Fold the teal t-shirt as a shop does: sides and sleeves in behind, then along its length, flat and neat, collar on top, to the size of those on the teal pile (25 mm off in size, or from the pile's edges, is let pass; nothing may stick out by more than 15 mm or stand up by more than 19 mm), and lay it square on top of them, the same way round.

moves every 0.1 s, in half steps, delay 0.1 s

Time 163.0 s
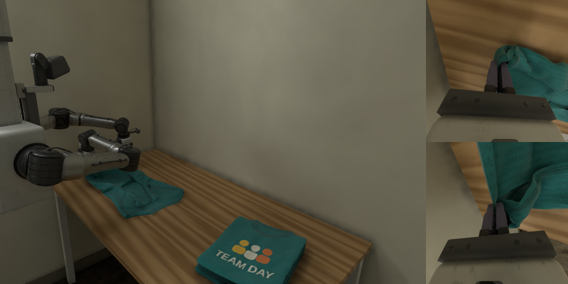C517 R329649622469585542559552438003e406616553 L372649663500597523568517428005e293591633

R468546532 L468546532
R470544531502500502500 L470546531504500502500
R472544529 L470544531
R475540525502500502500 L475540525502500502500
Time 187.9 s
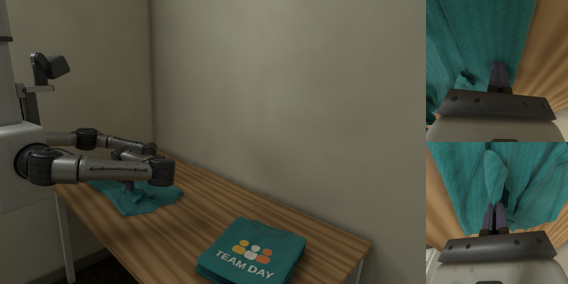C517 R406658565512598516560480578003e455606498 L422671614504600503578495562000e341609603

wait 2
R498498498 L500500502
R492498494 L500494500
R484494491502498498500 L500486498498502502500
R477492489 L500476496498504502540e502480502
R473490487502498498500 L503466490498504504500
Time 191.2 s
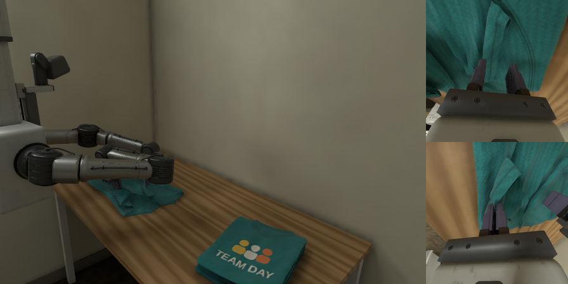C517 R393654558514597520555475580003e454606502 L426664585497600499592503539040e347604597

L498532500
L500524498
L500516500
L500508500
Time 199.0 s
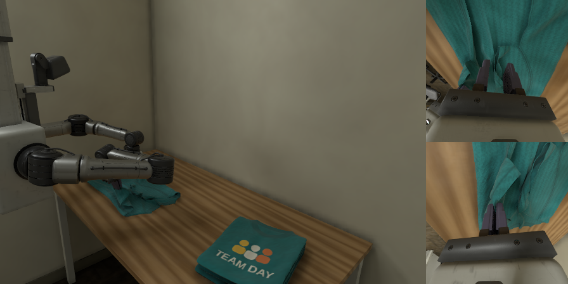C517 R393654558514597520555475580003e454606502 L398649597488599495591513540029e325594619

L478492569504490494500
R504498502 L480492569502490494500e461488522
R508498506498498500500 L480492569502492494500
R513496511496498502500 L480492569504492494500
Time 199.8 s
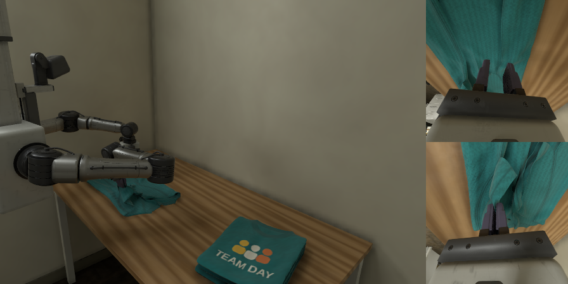C517 R399652563510598516553481583003e455603500 L389646626497600499585503552029e309592628

R540496532492492506500 L488494547502494496500
R538500532492492506500e500490502 L492496532502496496500
R536502532492494504500e500490506 L493498518
R532506534492492504500e497498510 L496500508
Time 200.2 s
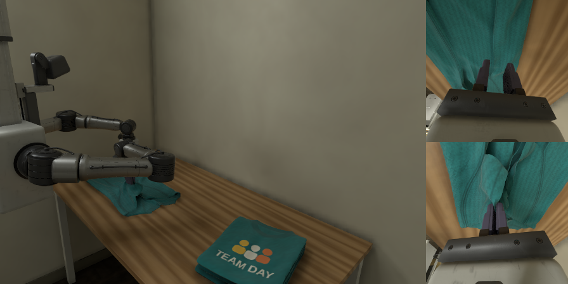C517 R407652570506599510549488586003e455602501 L387645633500600500584500555029e305592629

R530512534494492504500e495500514
R528518533494490502500e493504518
R528522533494490502500
R524524533494490502500
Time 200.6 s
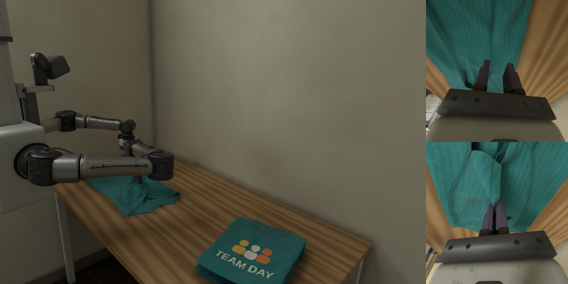C517 R413656577503600506543494590003e454603504 L386645634500600500584500555029e305592629

R524528535496490502500
R522530533496490502500
R520530531496492502500
R515526527496492502500
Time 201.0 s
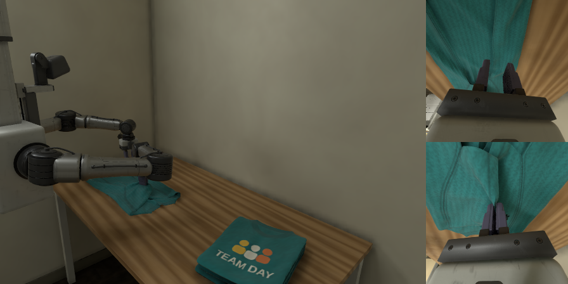C517 R419662584501600502536498593003e451606509 L386645633500600500584500555029e305592629

R511520523496494502500
R509514514
R506508508498498500500
R502504502500498500500
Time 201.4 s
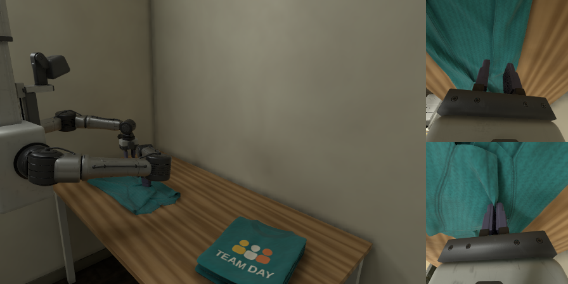C517 R420665587500600500534500594003e450607512 L386645634500600500584500555029e305592629

hold
hold
hold
R504502504496500502500
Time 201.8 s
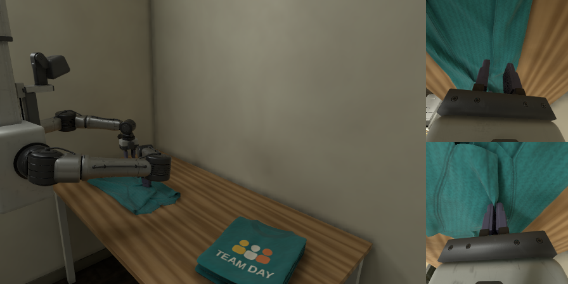C517 R420665587500600500534500594003e450607512 L386645633500600500584500555029e305592629

R506506508492498504500
R505512510490496503500
R507514512488496503500
R507512510488496503500
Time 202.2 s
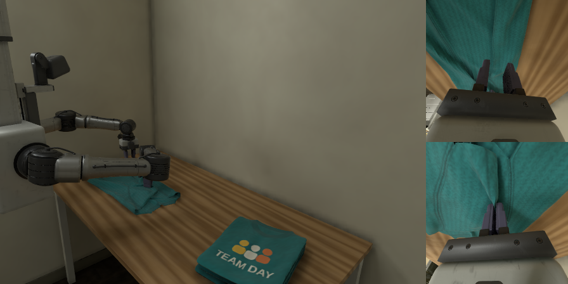C517 R422668589497600492531509595003e447608516 L386645634500600500584500555029e305592629

R506508508492496504500
R502504504496498502500
R502502502498500500513
R502502506
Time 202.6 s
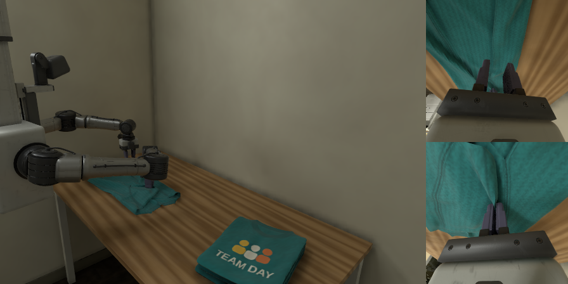C517 R422668590496599489530512595003e446609518 L386645633500600500584500555029e305592629

R505504514500500500527
R505502520
R505498520
R505482518502500498500
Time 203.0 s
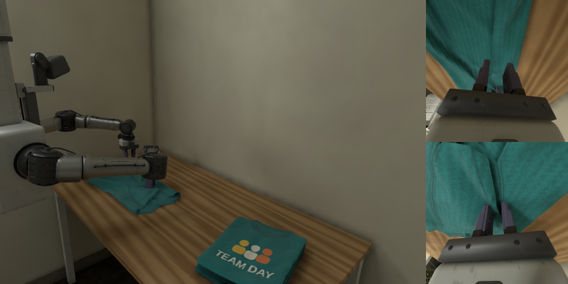C517 R423669594496599489530512595029e444609521 L386645634500600500584500555029e305592629

R505468514504500498500
R504466508e504474500
R500474500502502498500e504480500
R494468496504506498500e509482490
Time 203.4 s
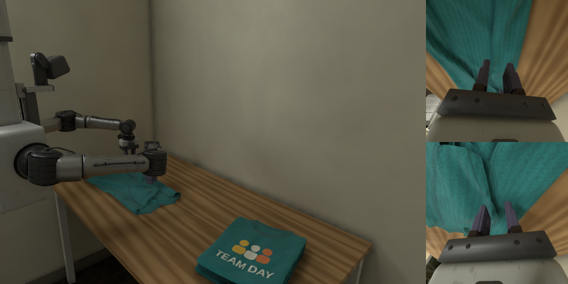C517 R424663596497600491531510595030e445605521 L387645634500600500584500555029e305592629

R486458493506508498500 L500500500
R477454489506510498500
R465460486506514496500
R455466484508518496500
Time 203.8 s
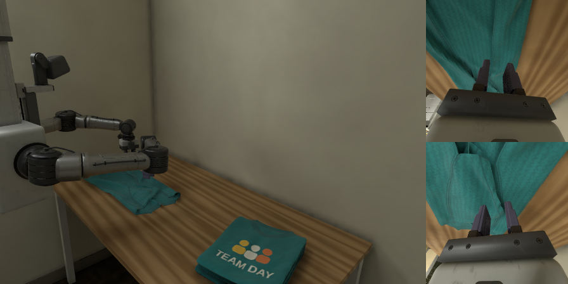C517 R418653593499600496540504592030e447601519 L387645634500600500584500555029e305592629

R445474483508520496500
R439482481508522496500
R435488481508522496500
R433490483508522494500
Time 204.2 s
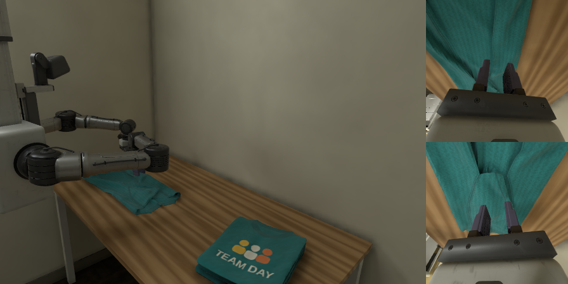C517 R407649590502600502552497585030e447600518 L387645634500600500584500555029e305592629

R431490482506522494500e489490519
R437492483506520496500e487490521
R447494485506516498500
R465496488504512498500
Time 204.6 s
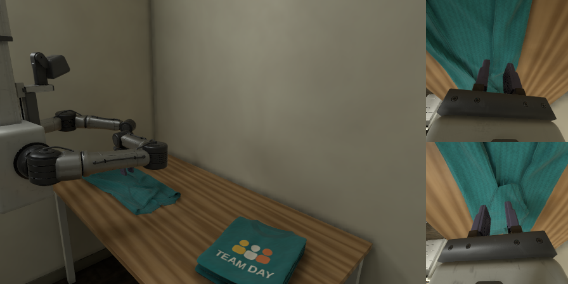C517 R392648586506600507564491576030e445599522 L386645634500600500584500555029e305592629

R476496493502508498500
hold
hold
hold
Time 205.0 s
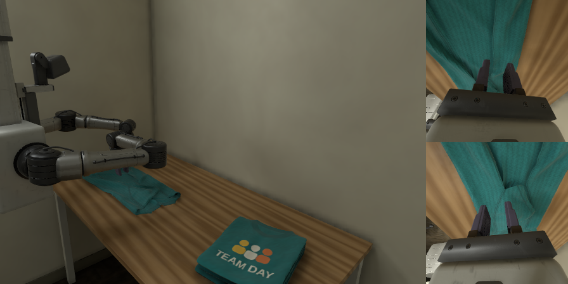C517 R390647585507599507566490574030e444598523 L386645634500600500584500555029e305592629

hold
R508500494500500502540
R519500489500500502540
R537500478498502500540
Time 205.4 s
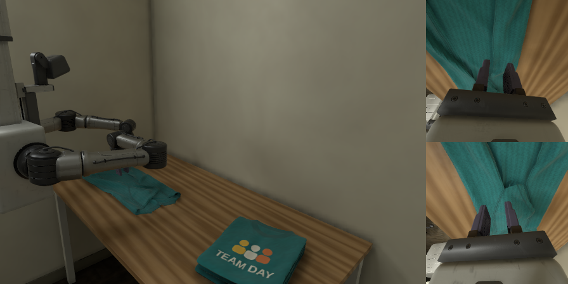C517 R393647584506600507566490574040e445599521 L386645634500600500584500555029e305592629

R556500467498502500540
R574500456498502502500
R587502450498502504500
R589506448
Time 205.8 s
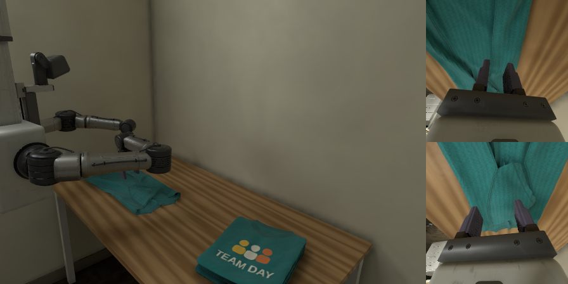C517 R409647575505600506568493573075e453599507 L387645633500600500584500555029e305592629

R583508450498502502500e528492421
R574510456496502502500e522494429 Le502494498
R570512460496504502500e517504433
R566516461e513506439
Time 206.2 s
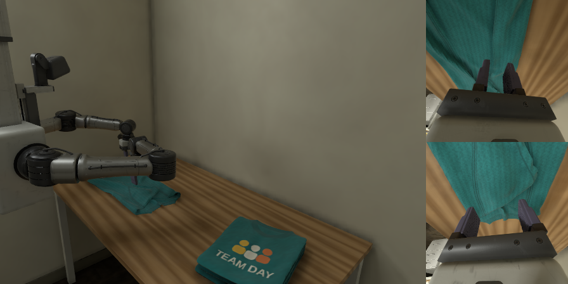C517 R423649566503600504569495572075e458599491 L387645634500600500584500555029e305591629

R560518465498502502500e509506448
R552520469496502502500e508504452
R548524470496502502500e504508462
R541526476498502502500e504506464
